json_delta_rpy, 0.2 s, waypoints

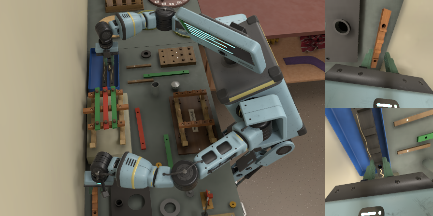R 629 -390 113, -1 0 -100, -100 4 1, 21. L 709 304 60, 25 0 -97, 97 0 25, 33. Base. Camera 501 1047 1459, -6 -63 -77, -99 12 -2

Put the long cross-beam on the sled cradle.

{"right": {"position": {"x": 0.9, "y": 0.7, "z": -37.3}, "rotation": {"roll": 0.0, "pitch": -0.2, "yaw": 0.4}, "grip": 0.00}, "left": {"position": {"x": -0.6, "y": 0.0, "z": 0.0}, "rotation": {"roll": 0.1, "pitch": 0.0, "yaw": -0.1}}, "base": {"forward": -0.2, "left": -0.4, "turn_left": 0.0}}
